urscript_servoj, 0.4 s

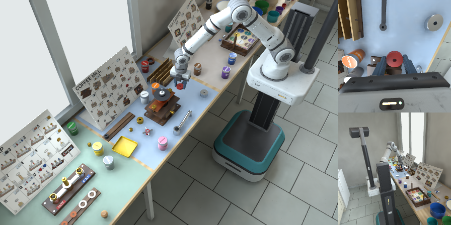R joints 47 41 99 0 40 118, 442 -406 109, 1 0 -100, -26 97 0, 43. Torso joints 595. Base. Camera 1478 266 1410, -50 -37 -78, -59 81 0
servoj([0.8183, 0.7159, 1.7312, 0.0075, 0.6908, 2.0578])
rq_move(155)
set_torso([0.595])
set_base([0.000, 0.000, 0.0000])

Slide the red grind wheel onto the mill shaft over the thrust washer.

servoj([0.7649, 0.7057, 1.5028, 0.0061, 0.9310, 2.1132])
rq_move(169)
set_base([0.000, 0.000, 0.0001])
